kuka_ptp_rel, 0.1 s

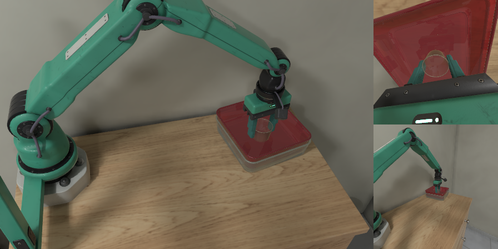R joints 0 44 81 54 -100, 551 3 47, 0 0 -100, -99 -17 0, 53. Camera 193 -632 752, 16 70 -70, 97 -23 0

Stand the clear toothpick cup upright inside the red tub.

GRIP(47.2)
